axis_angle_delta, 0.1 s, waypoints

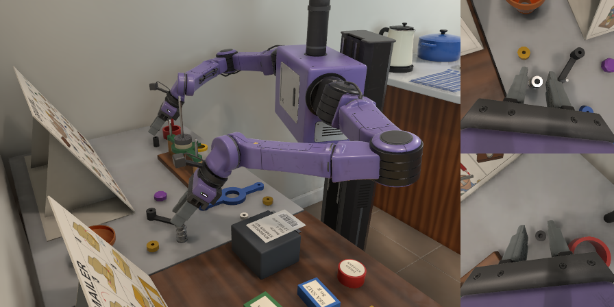R 572 -211 72, 61 -7 -79, -12 -99 0, 37. L 502 361 73, 61 -7 -79, -12 -99 0, 34. Base. Camera 489 1142 613, -13 -89 -44, -99 16 -2

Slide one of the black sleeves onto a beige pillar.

right position: 0.0 0.0 0.0; rotation: 0.15 -0.20 -0.97 0.6
left rotation: -0.04 0.00 1.00 0.5; gripper: 0.0
base: 0.0 0.0 0.0
